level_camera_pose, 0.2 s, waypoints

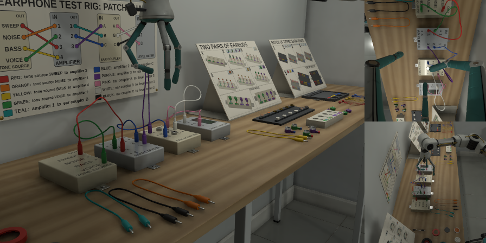R -60 128 908, 1 100 -2, -34 2 94, 89, tips 0 -75 200, 15 9 168, -52 30 200. Base. Camera 318, 0 25 97, 100 0 0
R485532477501600498466502594089t500500500i500500500m500500500 B500500500

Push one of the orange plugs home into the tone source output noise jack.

R490529463505600494452507587076t500511500m510494500
